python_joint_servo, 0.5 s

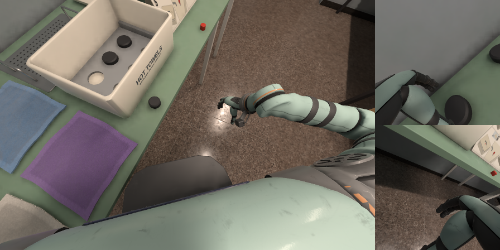R joints 16 74 -27 144 65 -83 76, 345 -240 751, -20 0 -98, 95 26 -19, 73, tips 12 -3 104, 18 82 105, 3 82 106. L joints 1 80 23 66 77 -75 57, 404 772 853, 0 0 -100, -51 -86 0, 78, tips 13 6 104, 18 -85 105, 3 -85 105. Torso joints 156. Base. Camera 177 -14 1239, 30 -12 -95, -22 -97 5
right.servo_j([0.274, 1.285, -0.472, 2.513, 1.135, -1.455, 1.330])
right.gripper.move(0.073)
right.move_thumb(0.012, -0.003, 0.104)
right.move_index(0.018, 0.082, 0.105)
right.move_middle(0.003, 0.082, 0.106)
left.servo_j([0.017, 1.391, 0.407, 1.156, 1.345, -1.311, 0.992])
left.gripper.move(0.078)
left.move_thumb(0.013, 0.006, 0.104)
left.move_index(0.018, -0.085, 0.105)
left.move_middle(0.003, -0.085, 0.105)
torso.move(0.156)
base.move(0.000, 0.000, 0.000)

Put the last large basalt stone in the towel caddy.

right.move_thumb(0.013, -0.004, 0.104)
left.servo_j([0.051, 1.336, 0.349, 1.125, 1.280, -1.236, 0.966])
